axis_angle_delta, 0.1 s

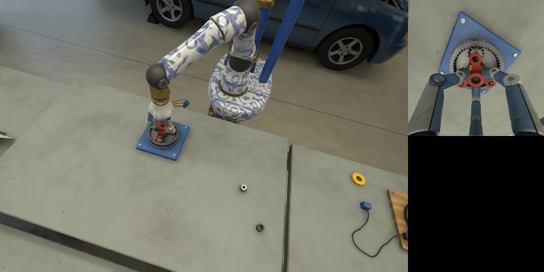R 486 -216 95, -1 -1 -100, 100 1 -1, 26, tips 0 -21 146, 18 10 146, -19 11 146. Base. Camera 937 18 774, -56 -8 -82, -29 95 11

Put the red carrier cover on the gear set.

position: 0.0 0.0 -1.1; gripper: 1.2; thumb: 0.0 1.2 -0.5; index: -1.5 -0.8 -0.7; middle: 1.5 -0.9 -0.8
base: 0.0 0.0 0.0
